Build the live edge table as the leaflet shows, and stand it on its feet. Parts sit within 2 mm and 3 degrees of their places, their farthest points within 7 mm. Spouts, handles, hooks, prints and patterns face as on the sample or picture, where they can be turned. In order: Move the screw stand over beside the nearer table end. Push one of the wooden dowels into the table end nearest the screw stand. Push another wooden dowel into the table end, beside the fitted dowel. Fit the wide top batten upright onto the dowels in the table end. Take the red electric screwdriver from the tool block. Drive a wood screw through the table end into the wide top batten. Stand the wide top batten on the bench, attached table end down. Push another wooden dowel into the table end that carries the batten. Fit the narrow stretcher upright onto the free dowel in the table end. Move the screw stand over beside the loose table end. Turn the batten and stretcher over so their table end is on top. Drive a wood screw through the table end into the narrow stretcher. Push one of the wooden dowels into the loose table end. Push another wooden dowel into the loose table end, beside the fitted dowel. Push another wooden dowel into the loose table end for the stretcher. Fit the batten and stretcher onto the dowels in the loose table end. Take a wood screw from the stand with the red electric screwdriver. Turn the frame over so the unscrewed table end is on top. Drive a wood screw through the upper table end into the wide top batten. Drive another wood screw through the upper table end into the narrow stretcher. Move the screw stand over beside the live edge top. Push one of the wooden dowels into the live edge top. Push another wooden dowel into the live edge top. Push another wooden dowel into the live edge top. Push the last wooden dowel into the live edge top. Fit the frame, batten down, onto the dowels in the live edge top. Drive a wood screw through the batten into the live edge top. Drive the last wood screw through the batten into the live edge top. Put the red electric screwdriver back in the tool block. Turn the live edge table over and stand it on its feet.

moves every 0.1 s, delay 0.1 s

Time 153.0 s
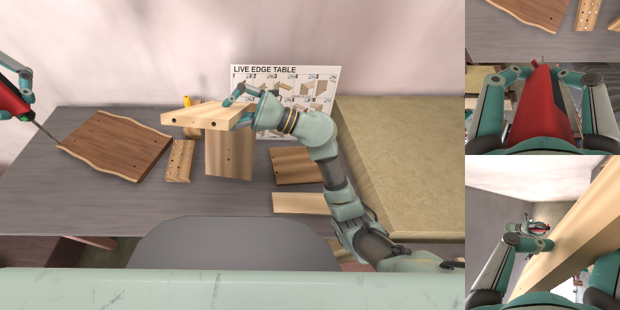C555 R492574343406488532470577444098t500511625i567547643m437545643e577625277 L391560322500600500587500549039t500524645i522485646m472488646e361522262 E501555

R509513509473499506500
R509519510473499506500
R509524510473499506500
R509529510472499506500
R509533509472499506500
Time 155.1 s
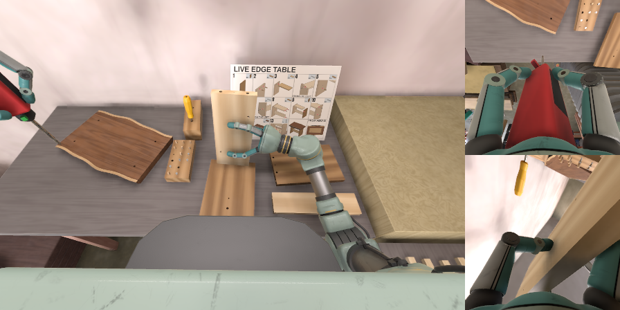C555 R500618355406502534466485407094t500510626i566541645m440548643e572631268 L391560322500600500587500549039t500524645i522485646m472488646e361522262 E501555

L502497498
Ri496495501
hold
Ri496495501
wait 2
R502500498 Li458523467m543524469
R502504498499500500500
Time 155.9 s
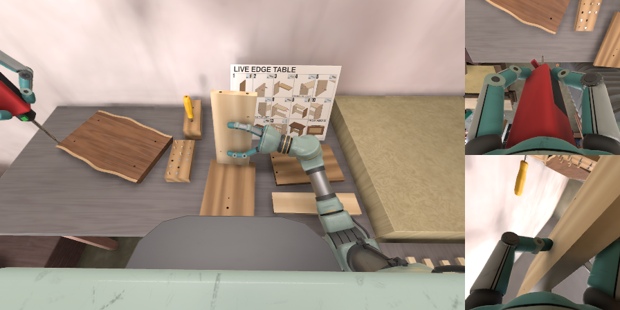C555 R500618355406502534466485407093t500510626i565540645m440548643e572631268 L392560322500600500587500549039t500524645i522484646m471488646e361522262 E501555

R502510498501499500500
R502512499502499500500
R502512499503499500500
R502509499503500500500
R501507498503500500500
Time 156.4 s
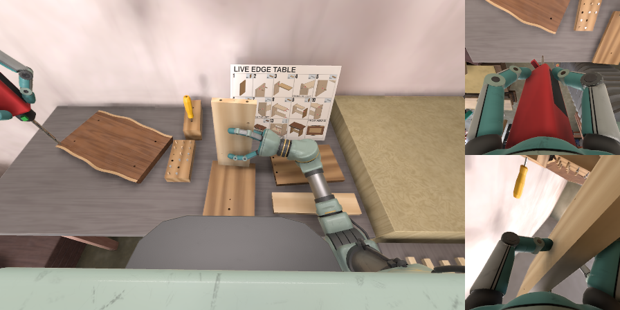C555 R501624355406500533467492406093t500510626i565540645m440548643e571632267 L391560322500600500587500549039t500524645i522484646m471488646e361522262 E501555

R501504498503500499500
R501503498502500499500
R501502499502500499500i496492502m500488502
R501501499i497491502
Rm502490502
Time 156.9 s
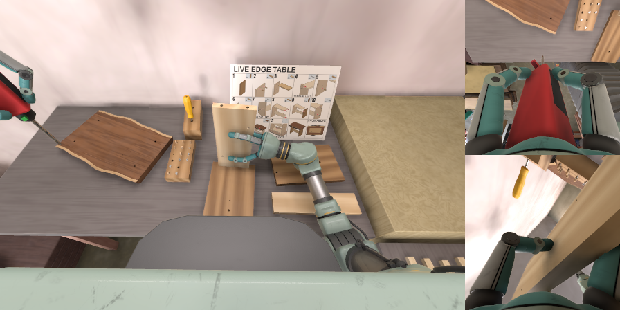C555 R501626355405499532468498405093t500510625i563543645m438545643e571632267 L391559322500600501587500549039t500524645i522484646m471488646e361522262 E501555

Ri498490502
L502497499
R501501500500501500500i499490502m503490502
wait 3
R502502498503501500500t500507492i498495501m503495501
R501501497t500502498i500498501m501498501
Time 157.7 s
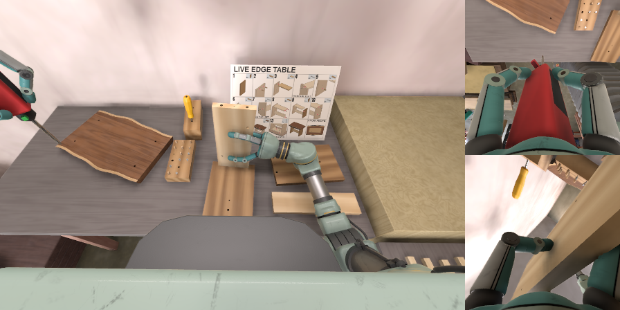C555 R501626355406499533467499406093t500510625i563543645m438545643e571632267 L392559322500600500587500549039t500524645i522484646m471488646e361522263 E501555

R501501496t500499500i501500500m499501500
R500501495501500500500t500498500i503500500m498502500
R500500494t500497501i504500500m496502500
Rt500495502i505501500m496502500
R500498496t500463515i507500500m492500501
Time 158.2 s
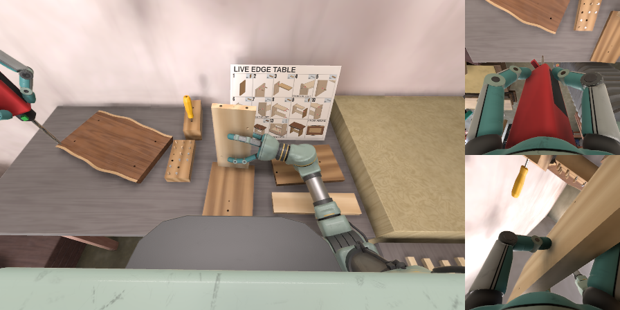C555 R500626354406499533467500406096t500504628i567545645m433547643e571633265 L392559322500600500587500549039t500524645i522484646m471488646e361522262 E501555

Rt500434517i505498501m494497502
Rt500433516i502496502m497495503
R501499499t500452505m500495502
Rt500479501m501496502
Rt500490499m501498501
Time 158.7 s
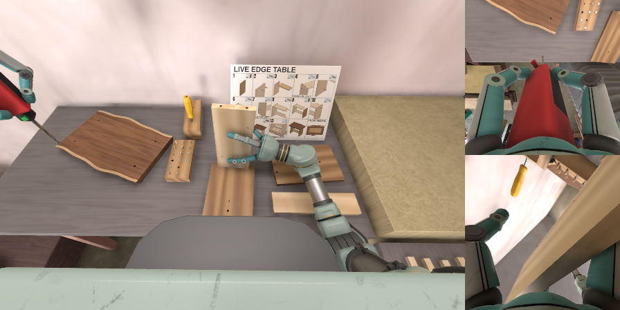C555 R500626354406499533467500406142t500429647i571542647m428542646e571633265 L392559322500600500587500549039t500524645i522484646m471488646e361522262 E501555

Ri500498500
hold
R502498498t500499500
R503498497
R504499497
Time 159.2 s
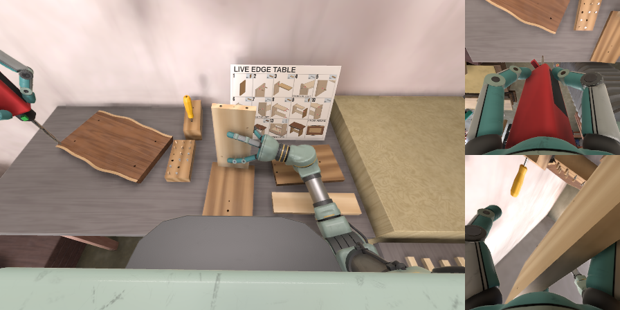C555 R500626353406499533467500406142t500425647i571541646m429542646e571633265 L392559322500600500587500549039t500524645i522484646m471488646e361522262 E501555

R506499496501500500500
R507499495
R510498493
R514498493m502499500
R521498492m504498500
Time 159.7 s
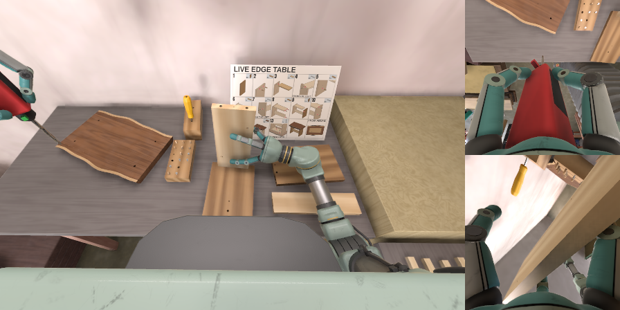C555 R505626351406499533467501406142t500425647i571541646m430541647e574633263 L392559322500600500587500549039t500524645i522484646m471488646e361522262 E501555

R527499492m505497500
R533499491m504497500
R535497489
R533494483e519499484
R528488476
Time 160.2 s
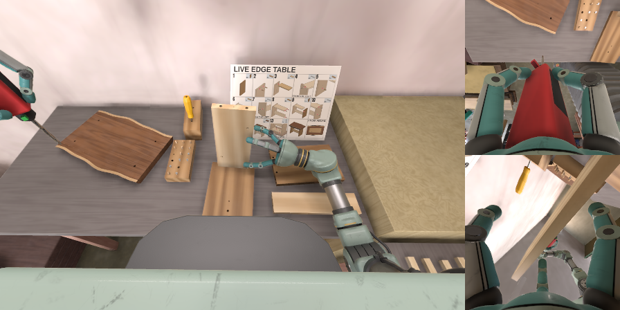C555 R519625346406499533467501406139t500425647i571541646m435537647e583632258 L392559322500600500587500549039t500524645i522484646m471488646e361522262 E501555

R520481467i498500500
R512474458i496498500
R506469450i495498500
R503465446i496498500e511499458
R501466448
